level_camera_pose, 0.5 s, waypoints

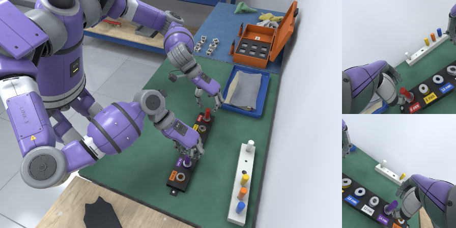R 51 633 430, 6 100 -3, 92 -7 -39, 35, tips 15 22 124, 24 72 126, 6 72 125, -10 40 66. L 140 634 633, 10 99 -5, -91 11 39, 35, tips 15 -22 124, 24 -72 125, 6 -72 125, -10 -40 66. Base. Camera 731, 0 73 68, 100 0 0
R513658357506600497592493461035t500500500i500500500m500500500r500500500 L535659408510599495409511539035t500500500i500500500m500500500r500500500 B500500500

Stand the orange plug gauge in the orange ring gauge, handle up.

R553660327i500499500 L535658408510599495409511539035t500499500i500501500m500501500r500500499
